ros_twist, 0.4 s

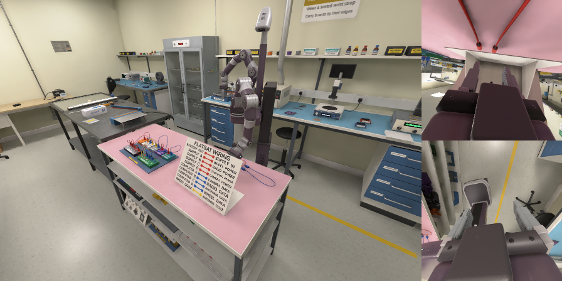R 308 -273 312, 0 0 -100, 0 -100 0, 94. L 61 536 66, 49 66 -58, -81 59 -1, 52. Base. Camera -201 1464 773, 32 -82 -47, -94 -35 -3

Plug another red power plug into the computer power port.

right_twist: {linear: {x: 0.000, y: -0.001, z: 0.000}, angular: {x: 0.00, y: 0.00, z: 0.00}}
right_gripper: {position: 0.094}
left_twist: {linear: {x: 0.009, y: 0.014, z: -0.026}, angular: {x: 0.00, y: 0.00, z: 0.01}}
left_gripper: {position: 0.027}
cmd_vel: {linear: {x: 0.000, y: 0.000}, angular: {z: 0.000}}
